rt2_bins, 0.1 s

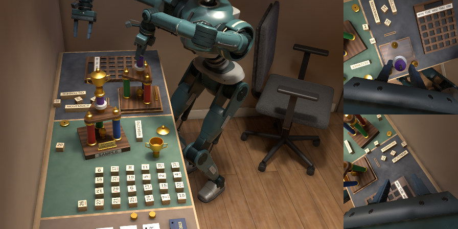R 492 -378 256, 38 30 -87, 62 -78 0, 58. L 377 -61 258, 12 -23 -97, -88 -48 0, 44. Base. Camera 1368 1315 1202, -52 -60 -60, -77 63 4

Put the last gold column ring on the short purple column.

0 140 140 119 130 125 123 121 128 136 134 129 129 133 153 128 128 128
